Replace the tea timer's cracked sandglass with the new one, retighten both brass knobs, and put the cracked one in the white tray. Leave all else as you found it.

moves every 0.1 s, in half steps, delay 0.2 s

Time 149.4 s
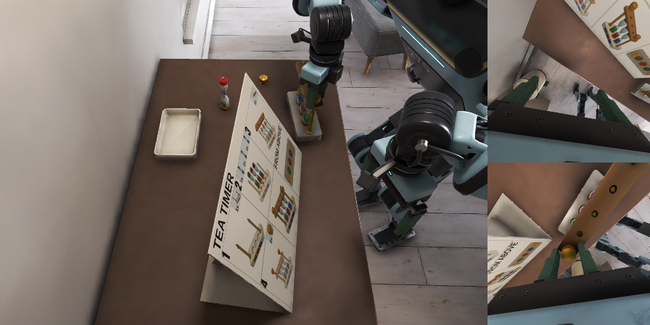C554 R542669422500600500553500585036e537601498 L561656339500600500466500594110e633617316

R502500500500396500500
R500500500500396500500
R500502500500394500500
R500500500500394500500
R500500500500396500500
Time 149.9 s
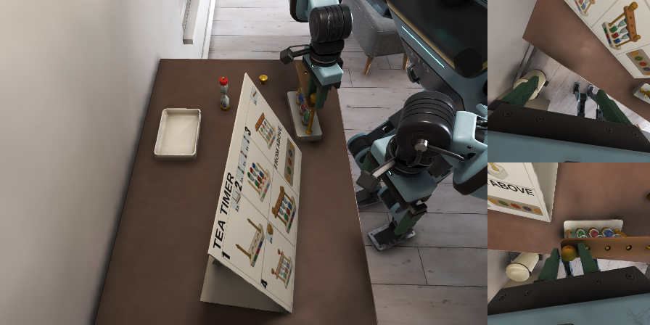C554 R542669422500600500461500592036e533610499 L561656340500600500466500594110e633617316

R500500500500396500500
R500500500500394500500e496514499
R500500500500394500500
R500500500500394500500e498506500
R500500500500396500500
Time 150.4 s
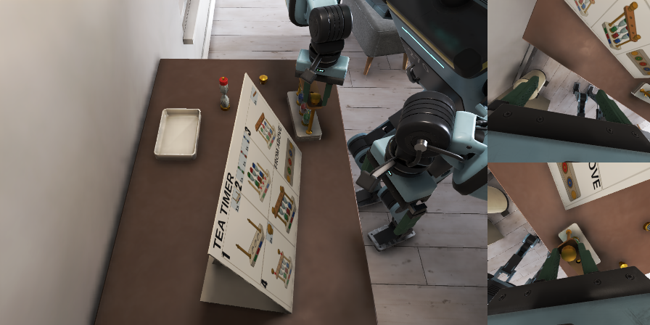C554 R542669422500600500402500519036e531616499 L561656340500600500466500594110e633617316

R500500500500396500500
R500502500500394498500
R500502500500394498500e496516497
R500500500500396500500
R500500500500396500500
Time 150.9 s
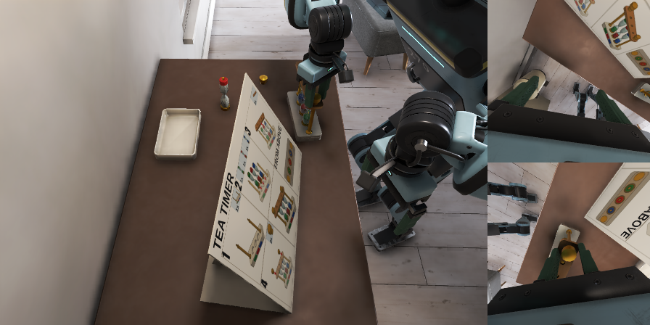C554 R542669422501600500430500429036e529620498 L561656340500600500466500594110e633617316

R500500500500394500500
R500500500500394500500
R502500500500394500500e499510496
R500500500500396500500
R500500500500396500500
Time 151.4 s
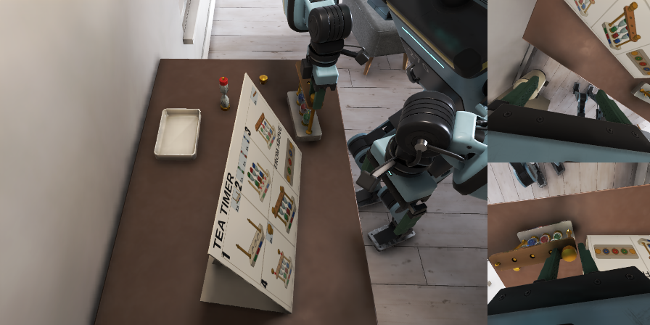C554 R542669422500600500519500402036e529625498 L561656340500600500466500594110e633617316

R500502500500396500500
R500500500500394500500
R500500500500402500500e501504494
R500500500502438500500 Le500500500
R500500500500478500480
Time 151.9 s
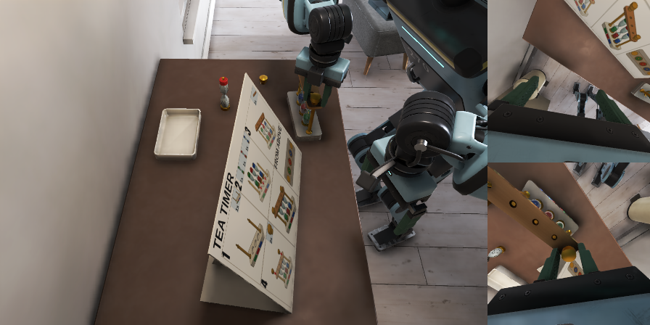C554 R542669422500600500592500460036e528628497 L561656340500600500466500594110e633617316

R500502500
R498496500500500500500
hold
hold
hold
hold
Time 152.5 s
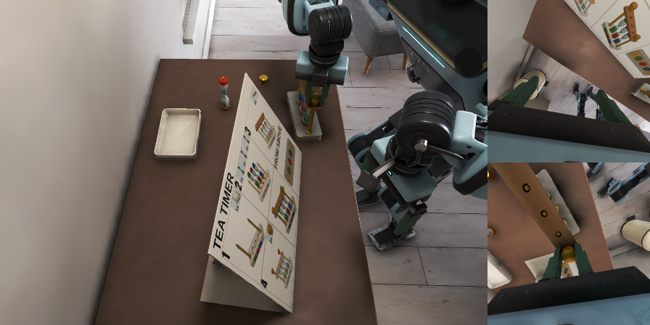C554 R542670422500600500597500478025e528629497 L561656339500600500466500594110e633617316

hold
R500494500
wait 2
R500494500500544500500
R500494498500590500500e502480502
R502494498500608500500
R502494500500610500500
R500494500500610502500
R500496500502610502500
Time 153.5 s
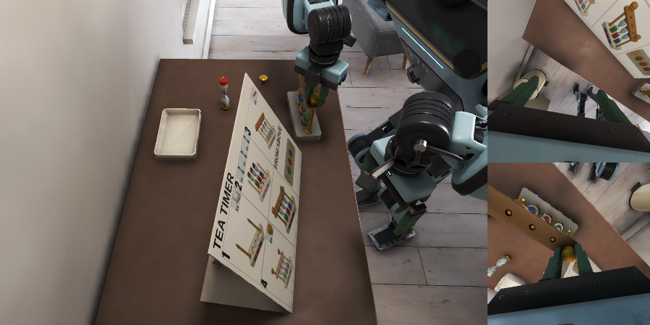C554 R542670422501600500573500432025e528627497 L561656340500600500466500594110e633618316

R500496500502610500500e504480503
R500496500500610500500
R500496502500608500500
R502496502502608500500
R500496502502610500500e506476501
